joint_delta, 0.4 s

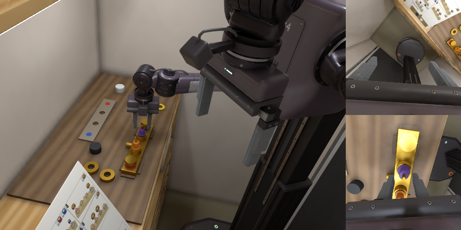R joints -21 0 6 114 25 -94 75, 334 -296 105, 0 -1 -100, -96 28 0, 38. L joints 166 47 -132 126 -83 48 164, 354 230 532, 0 0 -100, 19 -98 0, 110. Torso joints 936. Base. Camera 564 512 809, -31 -73 -61, -94 31 11

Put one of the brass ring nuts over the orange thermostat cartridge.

R580535424486422436427531 L499499499498500499499500 B500500500
